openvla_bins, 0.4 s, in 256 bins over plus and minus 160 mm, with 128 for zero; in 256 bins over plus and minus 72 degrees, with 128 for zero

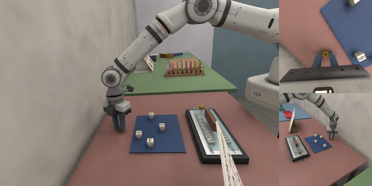R -84 144 691, 9 93 37, 82 15 -55, 24. Base. Camera 397, -9 -93 -37

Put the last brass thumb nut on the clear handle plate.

128 120 125 128 128 128 0 128 128 128
